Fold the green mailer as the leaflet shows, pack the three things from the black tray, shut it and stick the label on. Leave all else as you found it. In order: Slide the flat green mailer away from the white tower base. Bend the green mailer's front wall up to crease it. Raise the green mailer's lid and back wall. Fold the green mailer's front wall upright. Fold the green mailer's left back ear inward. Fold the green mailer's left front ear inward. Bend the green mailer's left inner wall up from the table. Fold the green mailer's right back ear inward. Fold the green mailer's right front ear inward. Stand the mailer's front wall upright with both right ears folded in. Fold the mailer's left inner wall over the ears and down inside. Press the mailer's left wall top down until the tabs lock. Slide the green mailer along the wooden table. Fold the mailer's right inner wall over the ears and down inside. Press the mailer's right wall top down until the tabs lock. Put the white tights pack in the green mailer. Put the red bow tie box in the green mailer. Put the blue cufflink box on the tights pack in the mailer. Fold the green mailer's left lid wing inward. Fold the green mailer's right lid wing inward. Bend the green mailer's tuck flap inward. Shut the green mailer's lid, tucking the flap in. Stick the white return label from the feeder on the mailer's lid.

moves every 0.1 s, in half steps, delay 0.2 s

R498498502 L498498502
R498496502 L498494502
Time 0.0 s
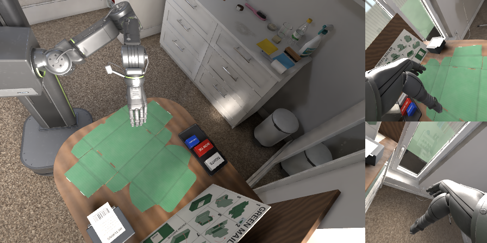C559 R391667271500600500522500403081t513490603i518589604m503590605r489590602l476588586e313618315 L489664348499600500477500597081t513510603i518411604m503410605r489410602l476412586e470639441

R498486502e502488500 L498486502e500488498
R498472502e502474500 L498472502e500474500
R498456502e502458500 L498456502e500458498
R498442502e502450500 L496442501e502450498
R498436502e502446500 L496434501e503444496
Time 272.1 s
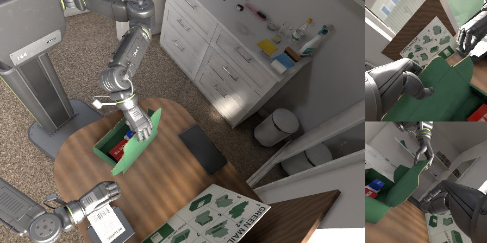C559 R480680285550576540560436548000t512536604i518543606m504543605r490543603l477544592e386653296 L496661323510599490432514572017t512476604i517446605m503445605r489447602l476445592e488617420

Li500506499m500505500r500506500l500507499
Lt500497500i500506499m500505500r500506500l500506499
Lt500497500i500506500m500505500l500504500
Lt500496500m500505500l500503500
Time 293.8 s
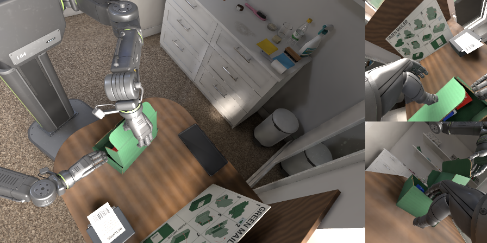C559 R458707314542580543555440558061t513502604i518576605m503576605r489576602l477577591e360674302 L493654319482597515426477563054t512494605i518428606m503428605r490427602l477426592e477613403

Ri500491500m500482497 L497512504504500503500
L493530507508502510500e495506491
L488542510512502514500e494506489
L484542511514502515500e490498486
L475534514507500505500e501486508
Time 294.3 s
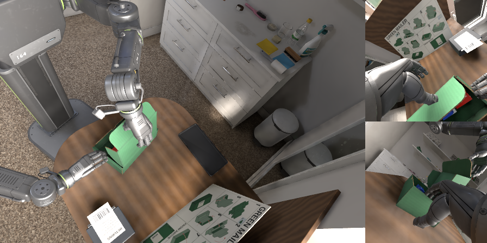C559 R458707314542580543555440558060t513502604i517575605m503576605r489576602l477577591e360674302 L492656320480596517426474562054t512494605i518428606m503428605r490427602l477426592e476614402

L463526524494500491500e522470538
L451524534483500479500
Ri501492501 L444524543477500472500
Rm500483498 L442528543475500471500
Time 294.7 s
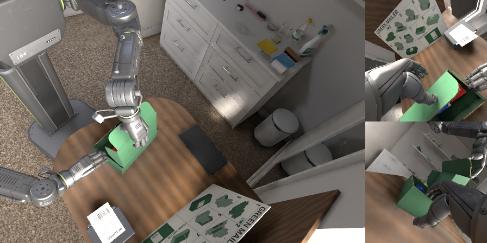C559 R458707314542580543555440558060t513502604i517575605m503576605r489576602l477577591e360674302 L488662322479596519427472562054t512494605i518428606m503428605r490427602l477426592e479610406

L442532541474500473500
L445540537479502478500
L449544534
L456550529e505506505
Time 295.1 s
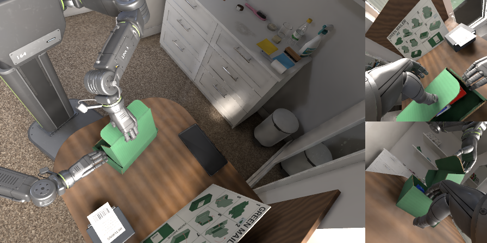C559 R458707314542580543555440558061t513502604i518575605m503576605r489576602l477577591e360674302 L480666329495600505424493564053t513494605i518428606m503428605r490427602l477426592e483606415

L463554526498500500500t500501500
L468554521496500497500
L475552516493500493500
L483550513488500486500
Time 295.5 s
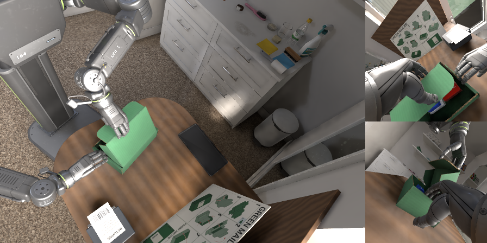C559 R458707314542580543555440558060t513502604i518575605m503575605r489576602l477577591e360674302 L473674333499600501424499565054t512494605i518427606m503428605r490427602l477426592e484608415

Ri500493500 L490548508480500476500i499501500
L497548504475500469500i499500500r500502500l500501500
L504554499473500469500t500492500i500503500m500502500r500505500l500505500e496536479
L507558495475500471500t500490500i500504500
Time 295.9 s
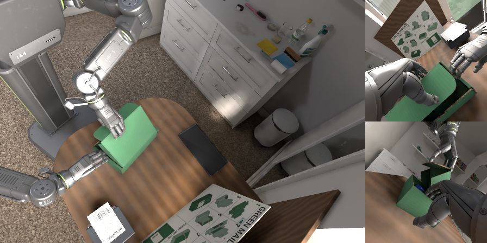C559 R458707314542580543555440558060t513502604i518575605m503576605r489576602l477577591e360674302 L471681335508599493424511565058t513497604i518427605m503427605r490427602l477426592e484612414

L507562495476500473500
Ri501493501m501483498 L502560498478500474500t500491500i500504500m500502500r500502500l500501500
L495554503480500476500i500503500r500501500e487542469
L491542506485500481500t501492500e483520469
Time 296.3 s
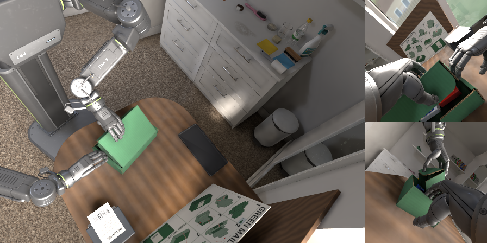C559 R458707314542580543555440558060t513502604i517575605m503576605r489576602l477577591e360674302 L472690334524595480428531562054t512495604i517428605m503428605r490431602l477431592e483619410

L488528512493500493500t501494500i500501500e487504479
Ri500493501 L489518514505500507500t501495500m500501500e498494498
Rm500484498 L491506517519500522500t500497500i500501500m501501500e506482513
L493502517527500531500i500501500r500501500e509474520
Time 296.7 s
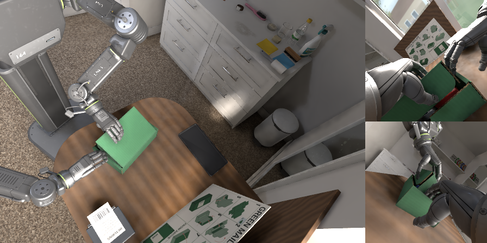C559 R458707314542580543555440557061t513502604i518576605m503576605r489576602l477577591e361674302 L470696335532591472431543559054t513495604i517428605m503428605r490431602l477431592e481621407

L496502513532500536500t499498500m500502500r500499500
L496502510527500533500t500501500i500501500m500501500r500496500l500495500
Lm499502500l500496500
L498500502508500512500m499503500r500497500
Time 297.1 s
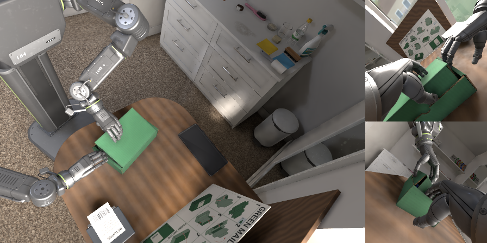C559 R458707314542580543555440558061t513502604i518576606m503576605r489576602l477577591e360674302 L469696338518597485426523563054t513493604i518427605m504425605r490431602l477431592e483617410

Rm500483498 Lt500501500m499505500l500498500
Ri500492500 L500502502m500506500
Li500502501
L500504502502500502500i500503501m500507500
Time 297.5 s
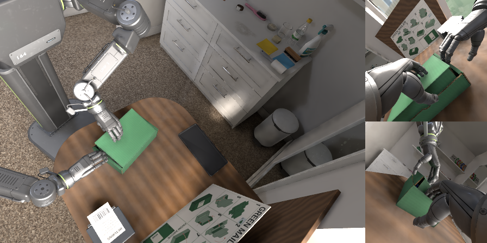C559 R458707314542580543555440558061t513502604i518576606m504576605r489576602l477577591e360674302 L468696338511599490425514564056t513494604i518426605m503424605r489427602l477425592e483617411

L500514502510500510500m500508500
L498524500517500519500i500503500e504522501
L498530500520500524500m500507500e509532508
L498530500518500524500i500500499e509534508
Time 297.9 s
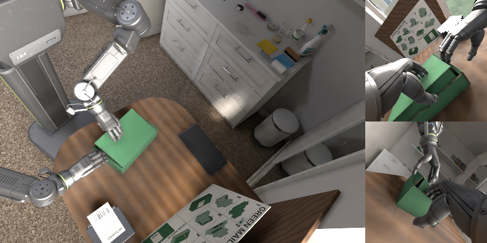C559 R458707314542580543555439557061t513502604i518575605m503576605r489576602l477577591e360674302 L468697339508599493424511565054t513494604i518428606m503427605r489427602l477426592e483617411

L500524500513500517500e505524505
Ri500494501 Li500499500m501504500e502516500
Li500499500
Lm501500500
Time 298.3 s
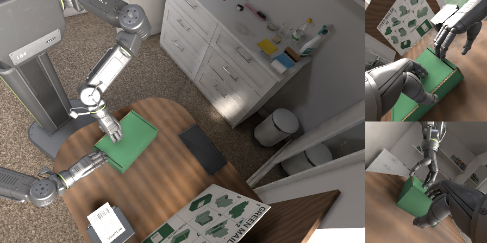C559 R458707314542580543555440558060t513502604i518575605m503576605r489576602l477577591e360674302 L467701339497600502424496565052t513494604i518429605m503431605r489427602l477426592e484621412

Li500499500
Lm500499500
Lm500498500
Li500498501m500497501
L502490500m500496501
L502462500
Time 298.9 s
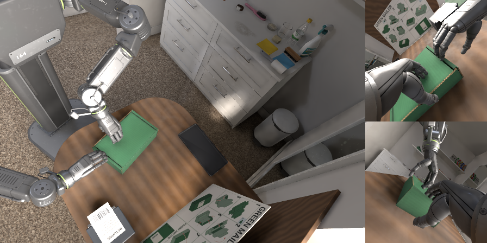C559 R458707314542580543555440558061t513502604i517576605m503576605r489576602l477577591e360674302 L467701339496600503424496565052t513494604i517428605m504431605r489427602l477426592e484622412

R495502495497502504500 L508438503502506500500t500494500i500506500m500505500r500505500l499504500
R489476484497506504500m500484498 L517422509500516500500i500509499m500505499l499508500
R484458473498514502500t500506500i500498500m500495500r500494500l500495501 L530430515500528500500i500509499m500505499r500505500e517452552
R484454465499528496500t500512500i500502500m500501500r500488500l500489501 L541452521498538500500t500496500i500504500m500505500r500505500e521464563
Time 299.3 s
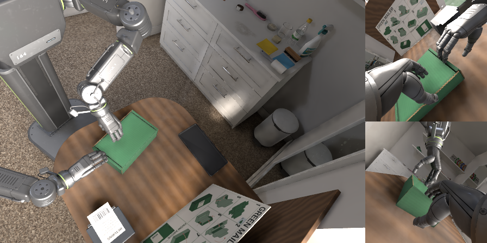C559 R458707314542580543555440557060t513502604i518575605m504575605r489576602l477577591e360674302 L468695339496600503425495566049t513492604i517430606m504431606r489430602l477429593e485619413

R486460465500540490500t500513500m500508500r500488500l500487500 L548472527498546498500t500496500i500502500r500505500
R487472467502548488500t500512500i500503500m500506500r500489500l500489500 L552486529496550497500m499500500r500503500
R491482470502550486500t500501500i500498500m500497500r500501500l500502500e436494507 L556490530496552499500t501486498i500508499m500502499
R493488470502552486500t501510498i500490499m500491499l500504500 L558496530496552499500t500499500i500501500m500501500
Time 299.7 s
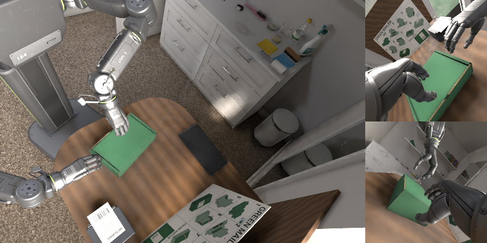C559 R456700307552578534563438546047t513515604i518575606m503574605r489563602l477563592e350671300 L475688342498600504443496582037t513486604i517437605m504436605r490436602l477434592e489612425

R495492471502552486500t500502500i500497500m500495500r500497500l500497500 L560496529496552499500t500491499i500505500m500504500
R495494473500552486500t500503500i500494500m500494500r500495500l500497500 L558496530498554500500t499505501i500496501m500500501
R495494473500552486500i500495500m500496501l500496500 L558496530498554498500
R495494473502550486500i500489500m500495500r500498500l500498500 L558494528496552497500
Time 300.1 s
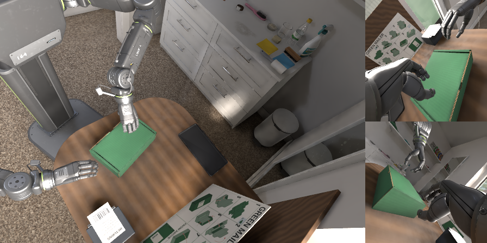C559 R456698301565574518569433526036t513520604i518569606m503567605r489561602l477563592e341671303 L485687346498600503469497595027t513479604i517441605m503438605r490436602l477434592e492612435

R497492473502550486500i500495500m500495500 L558494528496552497500m500499500
R497492473502550486500i500495500m500495500 L558494528496552499500
R499492471500552486500t501511498i500495499m500497499 L558496528496554499500
R499494471500552486500t499500500i500498500m500498500 L558496530496554499500
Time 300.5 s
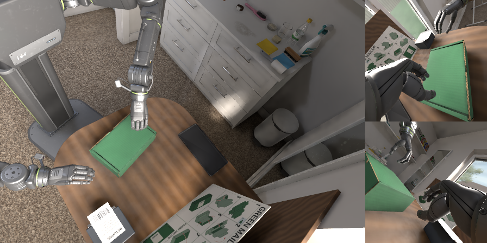C559 R455697296573568500568427506028t513520604i518561605m504561605r489559602l477561592e336674306 L494686350500600502498498600034t512484605i517437606m503437606r490436602l477434592e494615442

R499496471500552486500t500506499i500496499m500498500 L546496526496546499500
R501498472500552486500t499495501i500501500m500499500e509548542 L529498517496530499500
R503500470501552484500t500496501e520558550
R506502468499552484500e530566560
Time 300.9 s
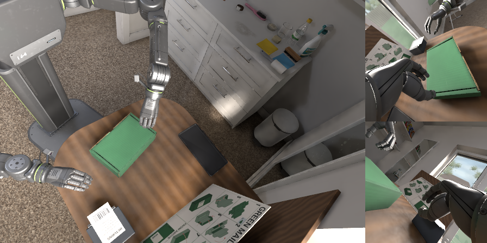C559 R456696290575563479562422487020t513525604i518556605m504558605r489559602l477561592e335678311 L502686354500600500523500597035t512484605i517437606m503437606r490436602l477434592e495624447

R512508466497550485500e545572567
R519514461495550485500e561576578
R530524457493550483500e582578588
R539534452491550482500e602570589
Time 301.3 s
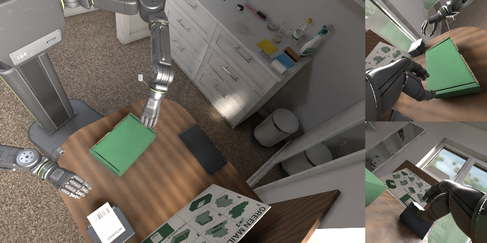C559 R457697285572557460551418474025t513520605i518558605m504558605r489559602l477561592e338686318 L503686354500600499525501597035t512484605i517437606m503437606r490436602l477434592e495625447

R539534462491542484500e597550572
R528524479e569528545
hold
L496498501
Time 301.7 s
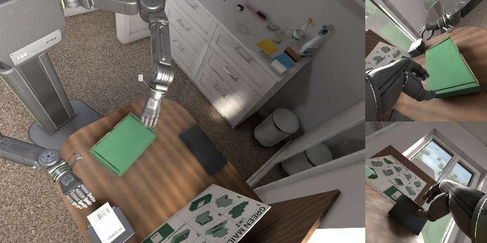C559 R462702276563548439534412467025t513520605i518558605m504558605r489559602l477561592e354698333 L503686354500600500525501597035t512484605i517437606m503437606r490436602l477434592e495625447

hold
hold
hold
hold
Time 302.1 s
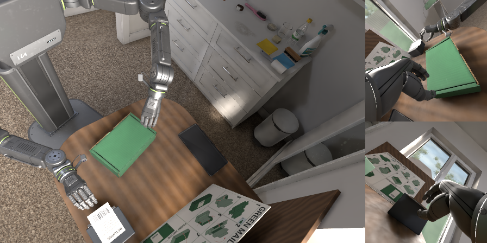C559 R463702276562547438533412467025t513520605i518558605m504558605r489559602l477561592e356699334 L503686354500600499525501597035t512484605i517437606m503437606r490436602l477434592e495625447

hold
L498498502
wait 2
R509498485
R519498471
R527498464
R527498464
R526498468
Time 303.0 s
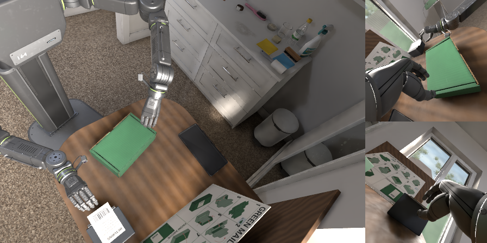C559 R465702273563547438533412467025t513520605i518558605m504558605r489559602l477561592e359698332 L503686354500600499525501597035t512484605i517437606m503437606r490436602l477434592e495625447

R523496472
R515498482
R508498491
hold
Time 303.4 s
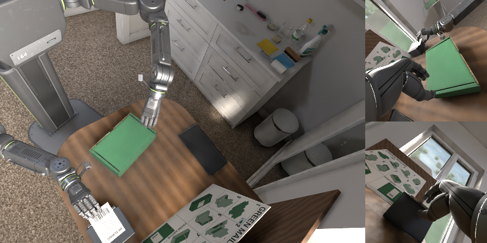C559 R469702268563547438533412467025t513520605i518558605m504558605r489559602l477561592e364696329 L503686354500600500525501597035t512484605i517437606m503437606r490436602l477434592e495625447

Rt500504500i500499501m500498501r500497500l500498500
Rt500506500i500496501m500496501r500495500l500495500
Ri500495500m500496500r500495500
Rt500505500i500493500m500494500r500495500l500495500
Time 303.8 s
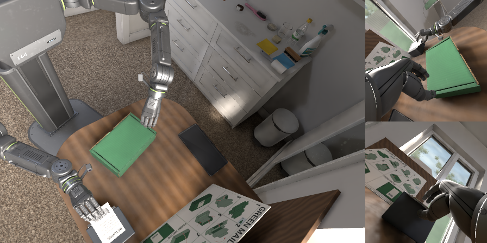C559 R470702267563547438533412467023t513522605i518558606m504557605r489558602l477560592e364696329 L503686354500600499525501597035t512484605i517437606m503437606r490436602l477434592e495625447

Rt500505500i500493500m500494500r500495500l500494500
Rt500505500i500494500m500495500r500495500l500494500
Rt500505500i500493500m500494500r500495500l500494500
Rt500505500i500493500m500494500r500495500l500494500
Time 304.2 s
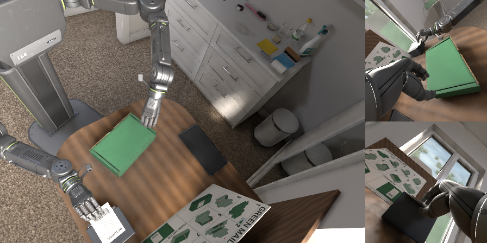C559 R470702267563547438533412467009t513529605i518550606m504551606r489551602l477553592e364696329 L503686354500600499525501597035t512484605i517437606m503437606r490436602l477434592e495625447

Rt500505500i500498499m500494500r500495500l500494500
Ri500497499m500498499r500494500l500494499
Rt500508497i500493498m500497498r500493500l500494499
Rt501514494i499491497m500496497r500498499
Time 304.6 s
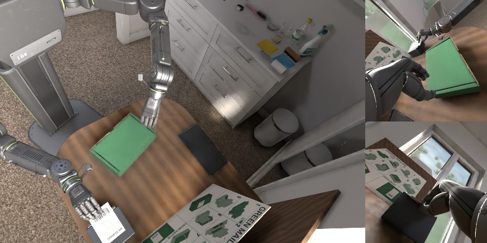C559 R470702267563547438533412467002t513531606i518546607m503547607r489545602l477546592e364696329 L503686355500600499525501597035t512484605i517437606m503437606r490436602l477434592e495625447

Rt502517493i499490496r501496498
Rt502515494i499490496m500496498r501495498
Rt502512495i499488495r501496498
hold
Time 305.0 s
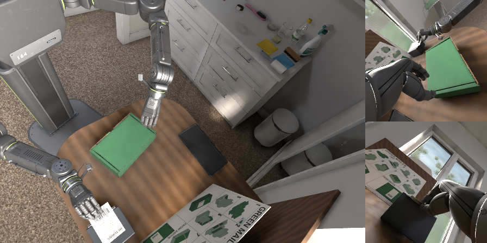C559 R470701267563547437533412467000t513535604i518546606m503546605r489544603l477541591e364696329 L503686355500600499525501597035t512484605i517437606m503437606r490436602l477434592e495625447

Rr501495498
Rt501512495i499489496r501496498
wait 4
R498500502
R495484505
R492466511
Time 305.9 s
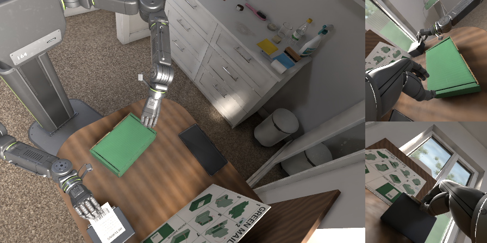C559 R470701267563547437533411467000t513534604i518545606m503546605r489544602l477541591e364696329 L503686355500600499525501597035t512484605i517437606m503437606r490436602l477434592e495625447

R488444524 L498498502
R481426539
R479416551
R481414560r500501500
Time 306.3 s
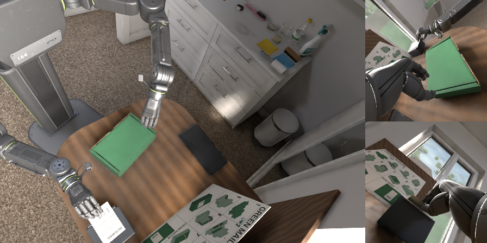C559 R469696269562547438533412466000t513536603i518543606m503545605r490541601l477541591e362697330 L503686354500600500525500597035t512484605i517437606m503437606r490436602l477434592e495624447

R488422577500496500500
R494434594500492500500
R502450614500486500500
R510466628500482500500
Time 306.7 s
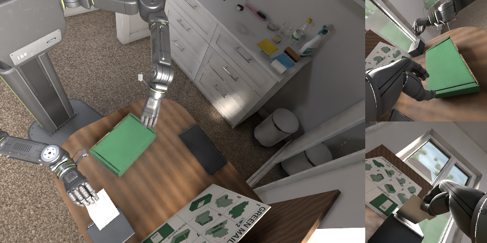C559 R467683279563547438533412467000t513536603i518543606m503545605r490541601l477541591e358696329 L503686354500600500525501597035t512484605i517437606m503437606r490436602l477434592e495625447

R517478635500480500500
R520484638500478500500
R522486638500478500500e515516539
R522486638500478500500
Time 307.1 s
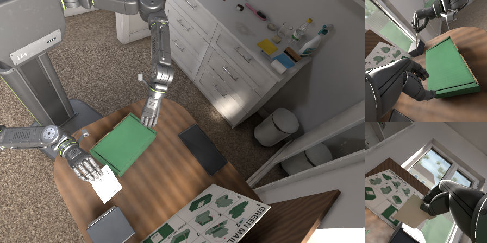C559 R469678299568548444537412470000t513536603i518543606m503545605r490542601l477541591e357698332 L503686355500600500525501597035t512484605i517437606m503437606r490436602l477434592e495625447

R524488630500480498500
R524494618500482498500
R526502594
R526508570
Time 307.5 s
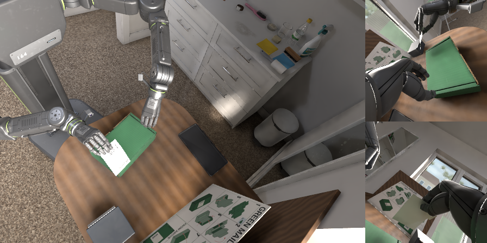C559 R473676321574547452540412474000t513536603i518543606m503545605r490542601l477541591e361701339 L503686355500600499525501597035t512484605i517437606m503437606r490436602l477434592e495624447

R521508542
hold
hold
Rt502511496i498490496
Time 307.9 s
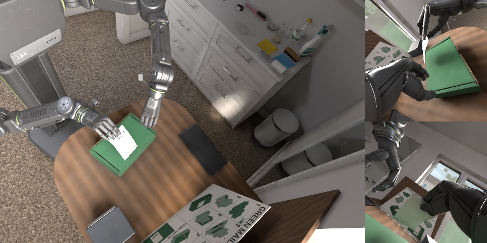C559 R478677332576547455540412475000t513536603i518543606m503545605r490542601l477541591e365702344 L503686355500600499525501597035t512484605i517437606m503437606r490436602l477434592e495624447

hold
hold
hold
hold
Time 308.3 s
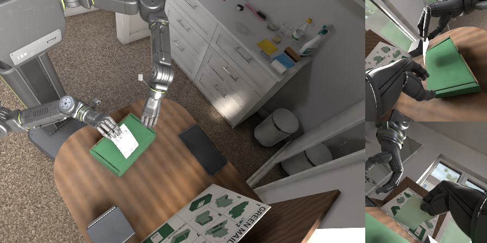C559 R478677332576547455540412475000t512536603i516543606m503545605r490542601l477541591e365702344 L503686355500600499525501597035t512484605i517437606m503437606r490436602l477434592e495624447

R496498499
R494500497
hold
hold
R498498500
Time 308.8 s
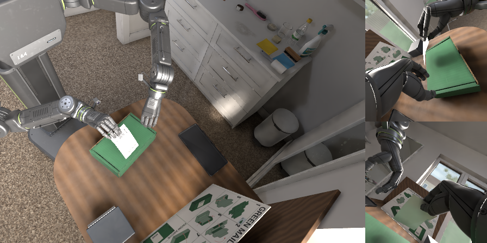C559 R478677332576547455540412475000t512536603i516543606m503545605r490542601l477541591e364702343 L503686355500600499525501597035t512484605i517437606m503437606r490436602l477434592e495624447

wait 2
R497514508505504497500
R498528512509508494500
R498538514509510494500e497508526
R496538510507506495500e496504510 L495500495500502498500
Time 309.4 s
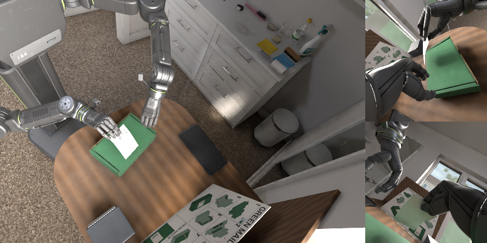C559 R478678332576547455539412474000t512536603i516543606m503545605r490542601l477541591e364702346 L503686355500600499525501597035t512484605i517437606m503437606r490436602l477434592e495624447

R490538508505504497500e490502500 L476508463500508498500
R484538509 L454516427502514500500
R478540512 L435524397502520500500e486522396
R475540514 L426528388500522500500e478524380
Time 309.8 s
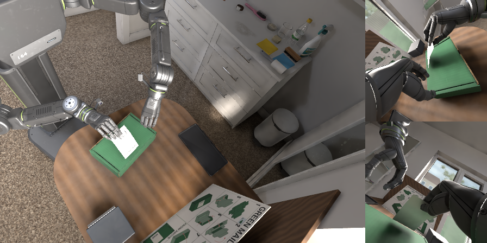C559 R477684334575547454536412469000t512536603i516543606m503545605r490542601l477541591e363703347 L501686352500600500527500596035t512484605i517437606m503437606r490436602l477434592e495625442

R475542514t502510496i501489496 L428532390498522498500
R479546515 L436538403498520500500
R481546513e479500517 L455542431498514500500
R486546512e483500517 L472546461500508500500
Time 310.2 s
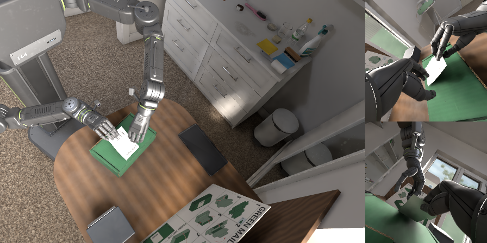C559 R474691336575547454536412469000t512535604i517543606m503545605r490542601l477541591e358704349 L491691335500600501538499592035t512484605i517437606m503437606r490436602l477434592e491630424

R490534508t501512496i498492497r500501500e487498514 L488546486
Rt501509497i499494498m500498499 L494544497
Rt500503499i500498499m500499500r500499500 L498532502
Rt500499500i501500500m500501500r500499500l500501500
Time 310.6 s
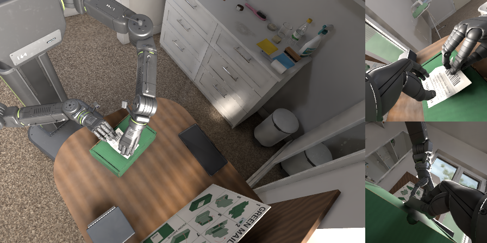C559 R472698338575547454536412469000t512534604i518542605m503545605r490542601l477541591e356704351 L486698328500600501543499590035t512484605i517437606m503437606r490436602l477434592e488635418

Rt500499500i500501500m500502500r500501500l500502500
Rt500499500i500502501m500503500r500502500l500503500 L500508502
Rt500498500i500503501m500503500r500503500l500503500 Li501499500
Rt500495499i500509500m500506500r500507500l499507500 Lt500501500
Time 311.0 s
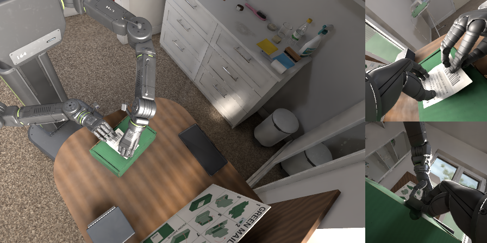C559 R472698338575547454536412469000t512532604i518542605m503546605r490543601l477542591e356704351 L486701328500600500543500590034t512484605i517437606m503437605r490436602l477434592e487636418

Rt501492500r500508501l499509500
Rt501491500i500510500r500507501 Li500499500
Rt501493500i500505500l500506501 Lm500498501
Rt501495500
